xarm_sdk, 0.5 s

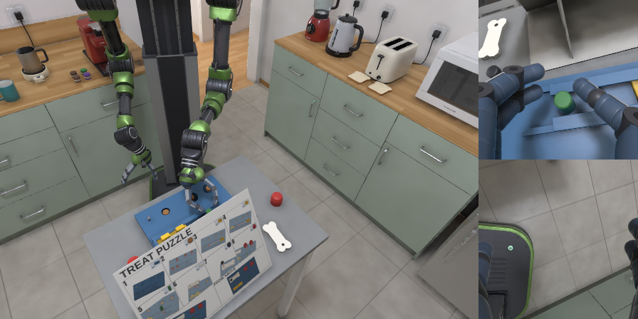R 278 -205 720, 32 -22 -92, 21 -93 29, 126, tips 0 -75 146, 12 74 147, -12 74 147. L 644 73 948, 72 38 -57, 26 -92 -28, 28, tips 0 23 145, 12 -21 147, -12 -22 147. Base. Camera 1286 17 1826, -68 17 -71, 20 98 4
right.set_servo_cartesian([277.9, -205.2, 720.3, 162.5, -14.6, 17.4])
right.set_gripper_position(850)
right.move_thumb(0.0, -74.9, 145.6)
right.move_index(11.5, 73.7, 146.7)
right.move_middle(-11.5, 73.7, 146.7)
left.set_servo_cartesian([644.5, 73.2, 947.8, -153.8, -50.2, -4.7])
left.set_gripper_position(188)
left.move_thumb(0.0, 23.1, 145.3)
left.move_index(11.5, -21.4, 146.7)
left.move_middle(-11.5, -22.2, 146.8)
base.move(0.0, 0.0, 0.0)

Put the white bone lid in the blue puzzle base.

right.set_servo_cartesian([278.2, -205.6, 720.1, 162.5, -14.6, 17.4])
right.move_thumb(0.0, -74.8, 145.6)
right.move_index(11.5, 73.6, 146.8)
right.move_middle(-11.5, 73.6, 146.8)
left.set_servo_cartesian([644.5, 72.9, 950.5, -153.7, -50.1, -4.7])
left.set_gripper_position(186)
left.move_thumb(0.0, 23.2, 145.3)
left.move_index(11.5, -21.0, 146.6)
left.move_middle(-11.5, -22.3, 146.8)
base.move(-0.5, 2.6, -0.8)
